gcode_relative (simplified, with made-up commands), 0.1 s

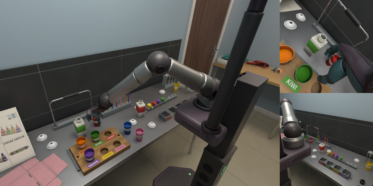R 498 479 133, 0 0 -100, 97 25 0, 69, tips 15 5 124, 24 88 125, 6 89 125, -10 41 64, -21 39 59. Base. Camera -256 783 828, 64 -57 -52, -64 -77 5

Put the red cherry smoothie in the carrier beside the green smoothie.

G91 G1 X17.7 Y-10.0 Z-4.0 A-0.1 B0.0 C-0.4 S69.3
M100 (ring) 0.0 0.0 1.8
